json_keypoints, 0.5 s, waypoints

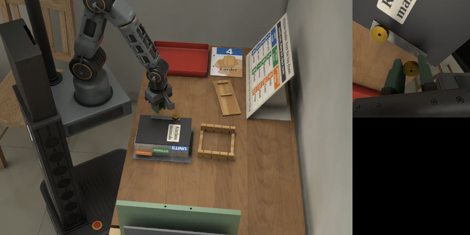R 260 -191 136, 0 1 -100, -98 -19 -1, 26. Base. Camera -314 -1380 1464, 33 60 -73, 88 -48 0
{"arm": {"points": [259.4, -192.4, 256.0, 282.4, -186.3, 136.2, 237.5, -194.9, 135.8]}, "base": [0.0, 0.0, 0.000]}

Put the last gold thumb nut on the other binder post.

{"arm": {"points": [244.6, -189.9, 251.2, 254.3, -185.1, 131.3, 235.5, -192.8, 131.2]}, "base": [0.1, 0.0, 0.000]}
